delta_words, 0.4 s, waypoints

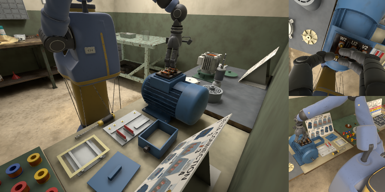R 164 265 789, 0 100 0, -43 0 -90, 8, tips 0 -16 159, 15 14 160, -15 15 160. Camera 534, 1 51 86, 100 -2 0

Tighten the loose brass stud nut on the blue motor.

R down 2 away 6 ccw 41t500500500i500499499m500500500
